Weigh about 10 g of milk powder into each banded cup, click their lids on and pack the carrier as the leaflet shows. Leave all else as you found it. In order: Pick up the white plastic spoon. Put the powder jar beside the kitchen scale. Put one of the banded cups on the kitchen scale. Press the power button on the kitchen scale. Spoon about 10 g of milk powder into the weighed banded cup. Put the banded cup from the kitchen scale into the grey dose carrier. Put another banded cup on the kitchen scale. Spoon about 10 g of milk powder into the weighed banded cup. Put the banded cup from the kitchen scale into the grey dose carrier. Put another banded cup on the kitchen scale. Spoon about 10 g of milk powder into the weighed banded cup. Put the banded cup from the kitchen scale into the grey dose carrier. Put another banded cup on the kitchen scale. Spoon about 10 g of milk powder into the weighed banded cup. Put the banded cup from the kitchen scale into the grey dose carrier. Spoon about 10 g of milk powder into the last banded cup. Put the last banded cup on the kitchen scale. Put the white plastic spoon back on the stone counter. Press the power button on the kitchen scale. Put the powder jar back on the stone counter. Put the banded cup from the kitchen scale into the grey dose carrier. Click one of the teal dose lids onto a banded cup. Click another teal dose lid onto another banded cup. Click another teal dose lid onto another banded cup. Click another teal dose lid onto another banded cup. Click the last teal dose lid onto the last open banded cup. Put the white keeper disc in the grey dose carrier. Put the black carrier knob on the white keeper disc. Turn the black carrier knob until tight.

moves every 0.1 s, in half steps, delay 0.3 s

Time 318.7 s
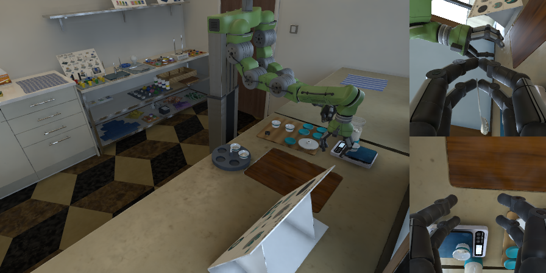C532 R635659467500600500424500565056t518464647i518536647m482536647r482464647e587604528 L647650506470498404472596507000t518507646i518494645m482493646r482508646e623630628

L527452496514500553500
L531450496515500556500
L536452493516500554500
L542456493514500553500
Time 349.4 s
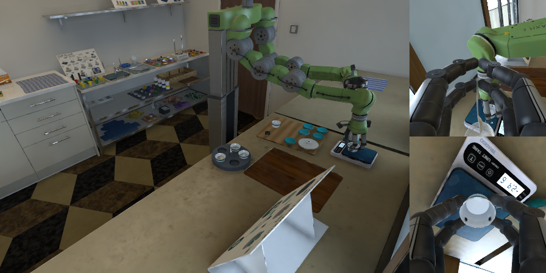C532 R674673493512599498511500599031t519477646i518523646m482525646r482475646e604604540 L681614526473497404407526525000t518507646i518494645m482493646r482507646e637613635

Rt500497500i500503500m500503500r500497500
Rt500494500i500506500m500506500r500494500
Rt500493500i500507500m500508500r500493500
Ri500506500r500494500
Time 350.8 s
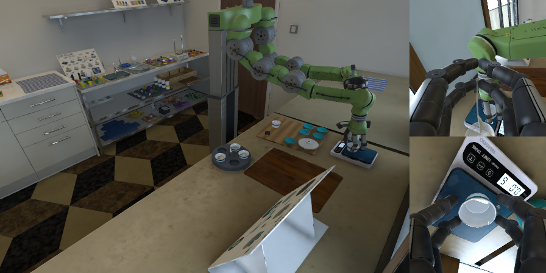C532 R674674493512599498511500599053t519465647i518534647m482534646r482466646e604604540 L681614526473497404407526525000t518507646i518494645m482493646r482507646e637613635

R497484503
R495468503 L499500502502500501500
R482454498500494500500
R465448491499486502500t500498500i500502500m500502500r500498500 L497498501
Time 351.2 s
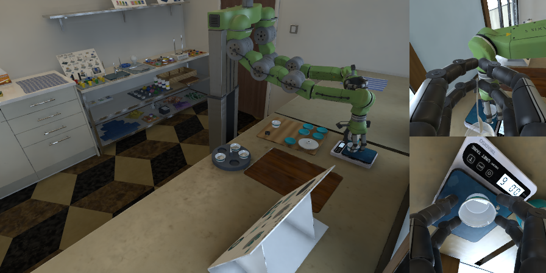C532 R674673493512599498511500599053t519465647i518534647m482534646r482466646e604604540 L681614526473497404407526525000t518507646i518494645m482493646r482507646e637613635

R441462476498474506500
R418484466497462508500r500498500
R407502463497456508500
R406508465497456508500
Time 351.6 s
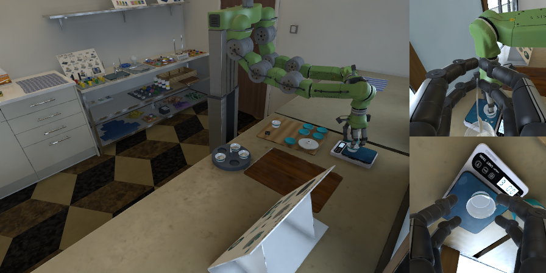C532 R667663490511599498500502600055t519464647i518535647m482535646r482465646e599606540 L681614526473498404407526525000t518507646i518494645m482493646r482507646e637613635

R405512468499456510500
R406516471499456510500
R410518474499456508500
R417516477499460508500
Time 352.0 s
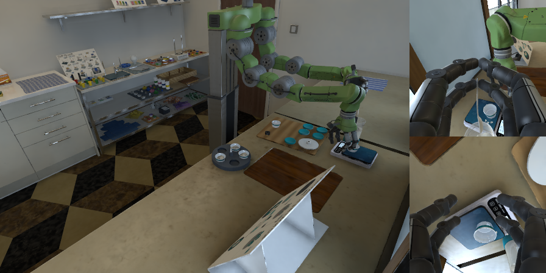C532 R647665482506600499468503595057t519463647i518536647m482536646r482464646e589611538 L681614526473498404407526525000t518507646i518494645m482493646r482507646e637613635

R436510483500472506500
R459506491501482504500
R480502497
hold
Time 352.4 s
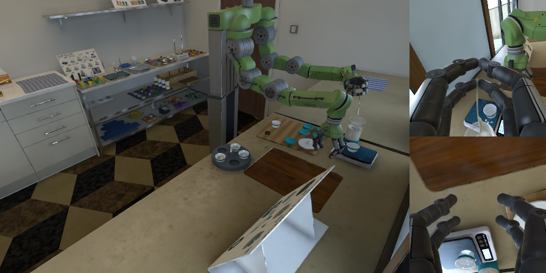C532 R630668477501600500443501582057t519463647i518536647m482536646r482464646e581614538 L681614526473498404407526525000t518507646i518494645m482493646r482507646e637613635

hold
hold
R499498504500498500500
hold
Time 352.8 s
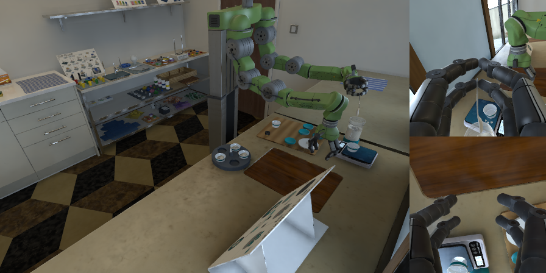C532 R627669476500600500440500580057t519463647i518536647m482536646r482464646e580614537 L681614526473498404407526525000t518507646i518494645m482493646r482507646e637613635

L498496506
hold
hold
hold
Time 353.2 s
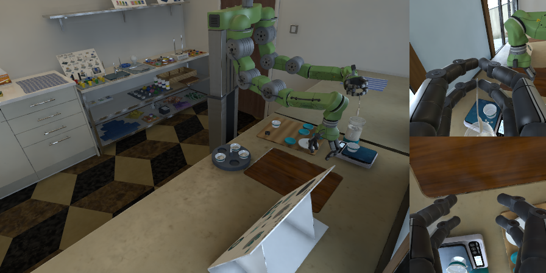C532 R627669477500600500439500580057t519463647i518536647m482536646r482464646e580614537 L681614526473498404407526525000t518507646i518494645m482493646r482507646e637613635

L499514504
L497534503499500502500
L497554503
L497570501499500502500
L499578504501500503500e511528491
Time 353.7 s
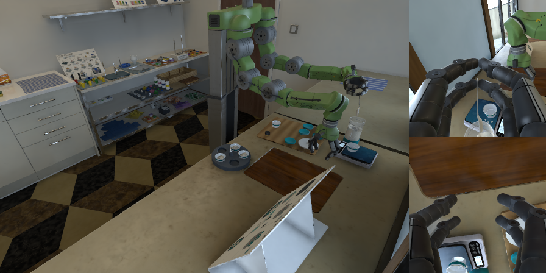C532 R627669477500600500439500580057t519463647i518536647m482536646r482464646e580614537 L681616526473498404407525525000t518507646i518494645m482493646r482507646e637614635

R499498502e503482499 L499578504501500503500e511532493
L497572503498500499500
L495560503498500493500
L494542504496500480500
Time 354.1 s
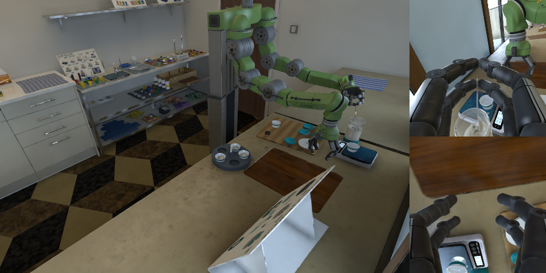C532 R627669477500600500439500580057t519463647i518536647m482536646r482464646e580613537 L681632526473498404406523526000t518507646i518494645m482493646r482507646e638620634

L494518504492500468500
L489510507489500463500
L482510509491500459500
L478508509489500456500
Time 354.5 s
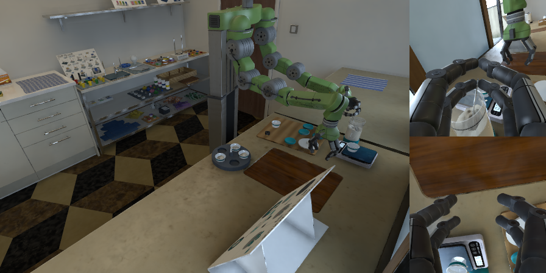C532 R628669476500600500439500580057t519463647i518536647m482536646r482464646e580612537 L680643526472497404409534525000t518507646i518494645m482493646r482507646e639623633

L476504509489500458500
L473492510489500463500
L469482511489500463500
L462486513489500458500
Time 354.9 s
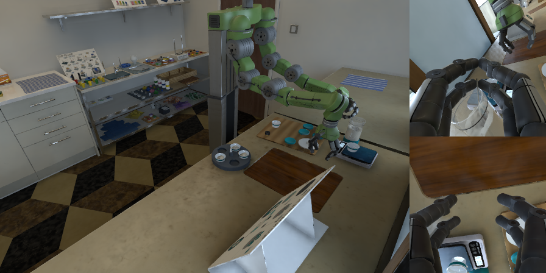C532 R628669476500600500440500580057t519463647i518536647m482536646r482464646e580612537 L677646527472498404424562521000t518507646i518494645m482493646r482507646e636627635

L460494514486500453500
L460492512487500451500
L461484508486502453500
L459476491489502465500
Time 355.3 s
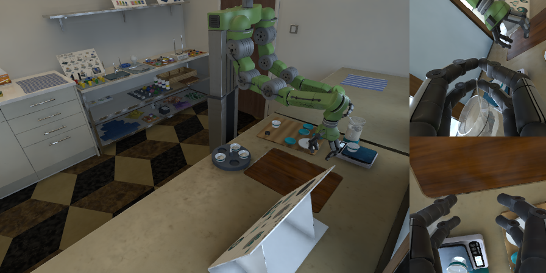C532 R628669476500600500439500580057t519463647i518536647m482536646r482464646e580612537 L670644529472499404447583515000t518507646i518494645m482493646r482507646e628632640

L454474468492500478500
L448486442
L444508427500500500500
L451536425503500505500
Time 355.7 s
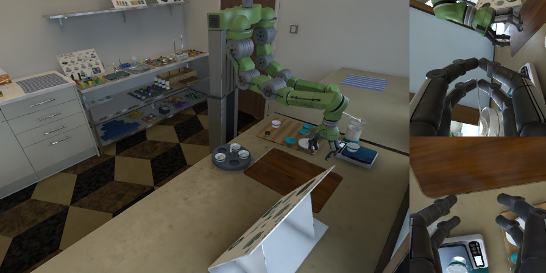C532 R628669477500600500439500580057t519463647i518536647m482536646r482464646e580612537 L661640528471499404475596507000t518507646i518494645m482493646r482507646e622634641

L460558432502500507500
L467568441502500507500
L474562451504500512500
L493520470509500528500
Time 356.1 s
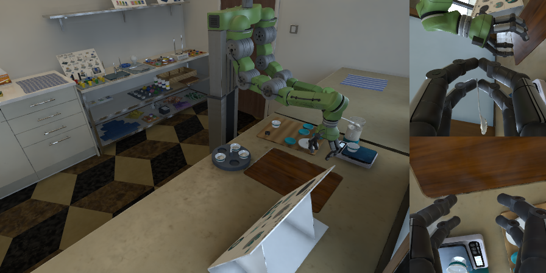C532 R627669476500600500439500580057t519463647i518536647m482536646r482464646e580612537 L650644512471499404475597507000t518507646i518494645m482493646r482507646e622633632

L513478487513498544500
L525454496515498551500
L528450497515500556500
L536452493513500555500
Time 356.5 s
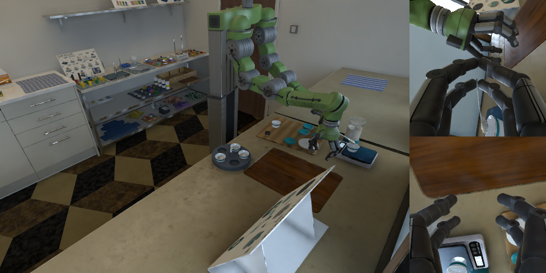C532 R628669476500600500439500580057t519463647i518536647m482536646r482464646e580612537 L647652502471499404460591511000t518507646i518494645m482493646r482507646e624629624

L543456491514500553500
L547460491516500554500
L549466491514500553500
L542474493511500544500
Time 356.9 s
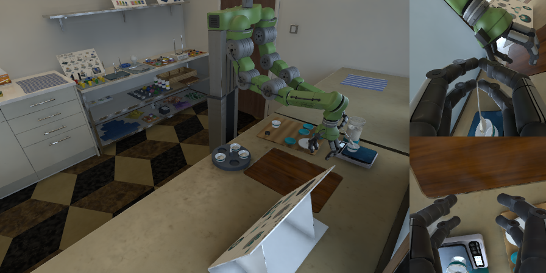C532 R627669477500600500439500580057t519463647i518536647m482536646r482464646e580612537 L654643501472497404427566520000t518507646i518494645m482493646r482507646e629621621

L530480497509500530500
Re503496497 L518476508505498516500e507512504
L512468521503498505500e495526522
Re503496497 L515446539501500503500e496512532
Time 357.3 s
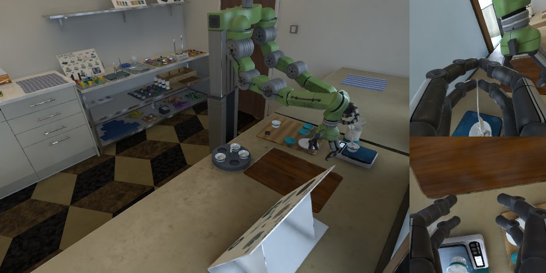C532 R628669476500600500440500580057t519463647i518536647m482536646r482464646e580612537 L664636498472497404409532526000t518507646i518494645m482493646r482507646e636612616

L522422554
L532426563499500502500
L540430570
L546448577499500502500
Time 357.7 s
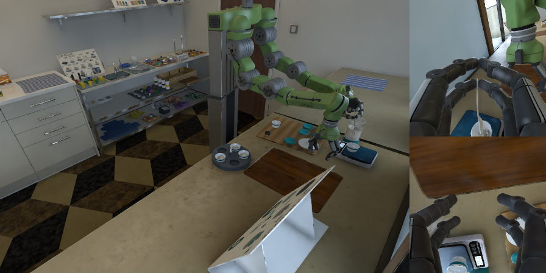C532 R628669476500600500439500580057t519463647i518536647m482536646r482464646e579611537 L668627503473498404408528525000t518507646i518494645m482493646r482507646e635616623

L546470578499502502500
L533486566499502502500
L520496547
L507500523
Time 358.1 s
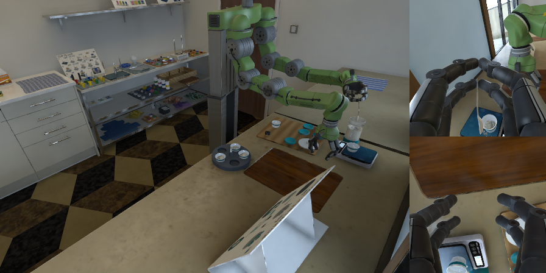C532 R628669476500600500439500580057t519463647i518536647m482536646r482464646e580611537 L677615518474498404407527525000t518507646i518494645m482493646r482507646e636615632

hold
hold
hold
hold
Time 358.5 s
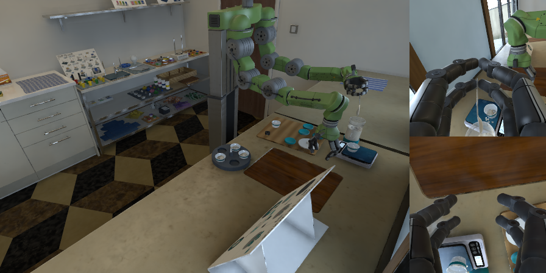C532 R628669477500600500440500580057t519463647i518536647m482536646r482464646e579611537 L681614526473497404407526525000t518507646i518494645m482493646r482507646e637616635

hold
L501512509501500503500
L503530511501500504500
L501552509501500504500
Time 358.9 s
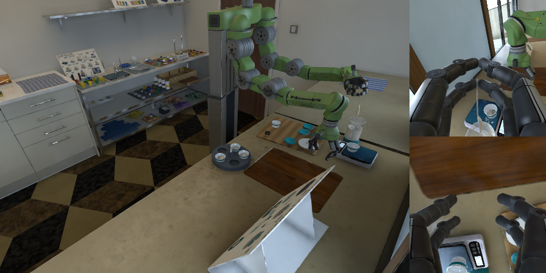C532 R628669476500600500439500580057t519463647i518536647m482536646r482464646e580611537 L681614526473497404407526526000t518507646i518494645m482493646r482507646e637616635

L500568506
L500576506499500502500
L500576506
L498572506
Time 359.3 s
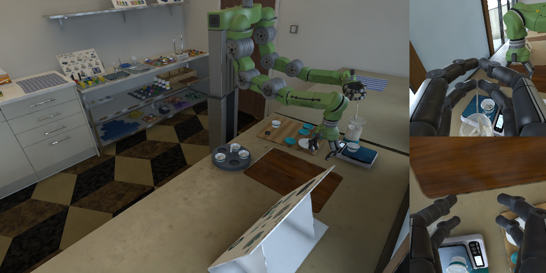C532 R628669477500600500439500580057t519463647i518536647m482536646r482464646e580611537 L682625527473497404406524526000t518507646i518494645m482493646r482507646e638619635

L496562505500500494500
L492542506496500480500
L489520507491498465500
L485510508489498458500
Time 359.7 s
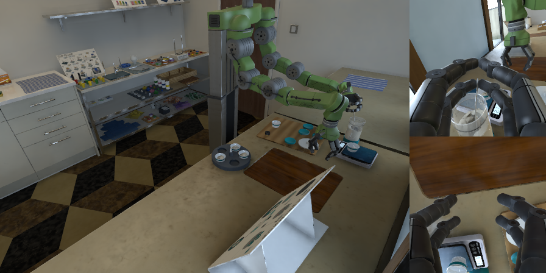C532 R628669476500600500439500580057t519463647i518536647m482536646r482464646e579611537 L682641527473497404407525526000t518507646i518494645m482493646r482507646e639622634

L481508506489500458500
L475500506490500461500
L470492507490500461500
L468482508490500461500
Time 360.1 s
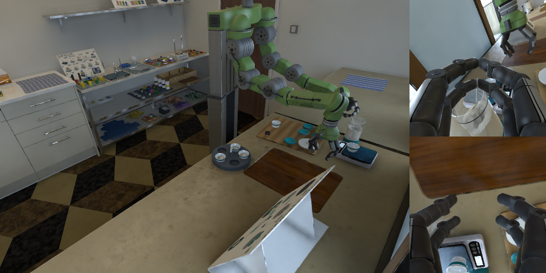C532 R627669477500600500439500580057t519463647i518536647m482536646r482464646e579611537 L679644528473497404418552522000t518507646i518494645m482493646r482507646e637626635

L465480509489502463500
L461490510489502458500
L459502509487500451500
L461498508485500449500
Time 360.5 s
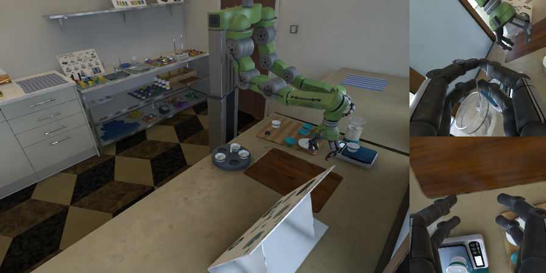C532 R628669476500600500439500580057t519463647i518536647m482536646r482464646e580611537 L672642529472498404436575517000t518507646i518494645m482493646r482507646e631630639

L463486504487500451500
L458476482491500465500
L451478456494502481500
L448494436497502495500
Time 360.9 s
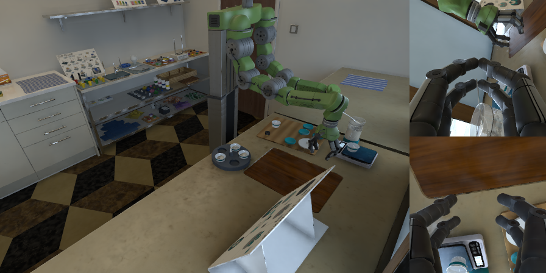C532 R628669476500600500440500580057t519463647i518536647m482536646r482464646e580611537 L664641531472499404468594509000t518507646i518494645m482493646r482507646e624635642

L447514425
L453540425503500505500
L463560435502498507500
L470566446501498509500
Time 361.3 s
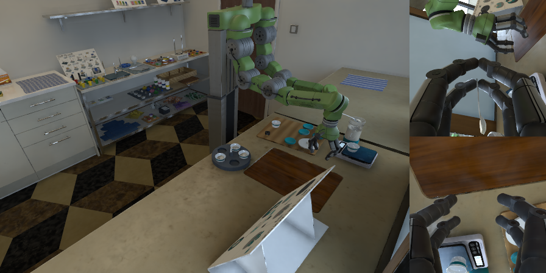C532 R628669476500600500440500580057t519463647i518536647m482536646r482464646e580611537 L651641515470499404476597507000t518507646i518494645m482493646r482507646e621634637

L475556454504500514500
L495516471509500530500
L515474488513498544500
L527452496515498551500
